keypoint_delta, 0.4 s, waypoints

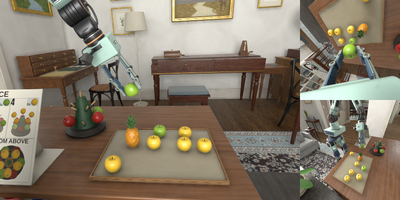R -80 167 636, 47 86 20, -88 44 17, 49. Base. Camera 417, -2 33 94, 100 5 0

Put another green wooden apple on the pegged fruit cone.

R370492577492498528512502470
